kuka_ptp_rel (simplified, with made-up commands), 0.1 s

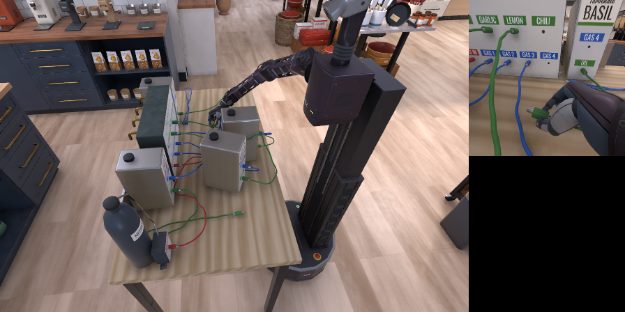R joints 29 59 -67 52 -4 28 120, 481 -398 905, 20 60 -78, 96 -28 3, 5, tips 13 26 104, 13 51 105, 5 36 56, -8 33 50, -18 33 46. Torso joints 851. Base. Camera 532 770 1830, -10 -69 -71, -99 15 0

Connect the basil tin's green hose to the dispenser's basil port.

PTP_REL {A1 0.20, A2 0.84, A3 -0.23, A4 1.04, A5 -0.06, A6 -0.28, A7 0.47}
GRIP(0.0)
SET_thumb({thumb_x 0.5, thumb_y 3.4, thumb_z -2.0})
SET_index({index_x 1.1, index_y -3.4, index_z -2.3})
SET_middle({middle_x 0.0, middle_y 0.0, middle_z -1.2})
